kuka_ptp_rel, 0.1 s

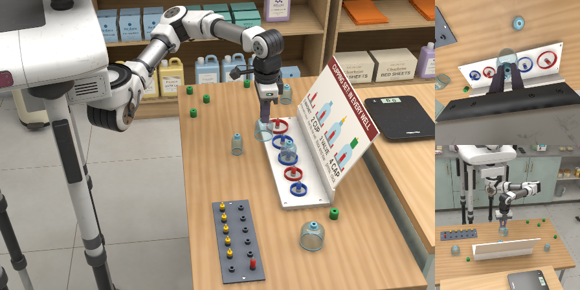R joints -49 105 74 114 69 97 124, 650 -84 159, 0 -1 -100, 22 98 -1, 15. Torso joints 540. Base. Camera 163 -1193 991, 24 76 -61, 95 -31 -2

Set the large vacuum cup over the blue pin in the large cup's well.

PTP_REL {A1 0.52, A2 -0.45, A3 0.94, A4 -3.24, A5 1.21, A6 0.30, A7 2.94}
GRIP(10.6)
